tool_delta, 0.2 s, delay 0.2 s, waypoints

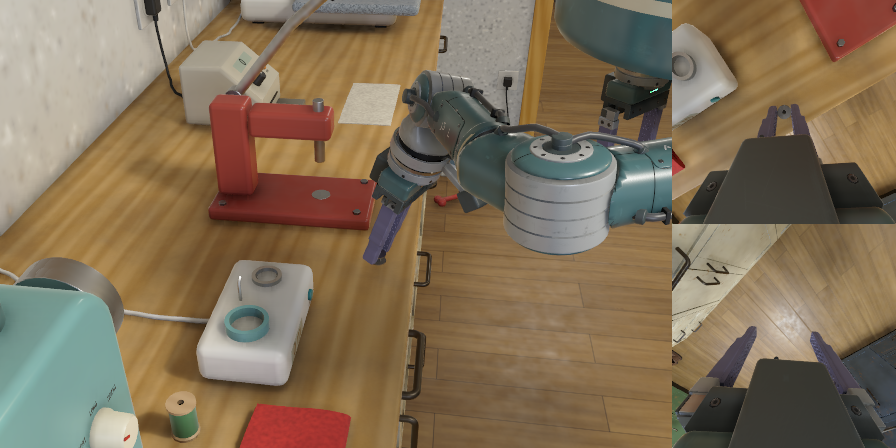R 372 474 844, 0 100 0, 81 0 59, 80. L 46 519 746, -26 95 19, 58 0 82, 20. Camera 572, -1 54 84, 100 2 0

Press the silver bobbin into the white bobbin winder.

R500500499 L553421476499500503490
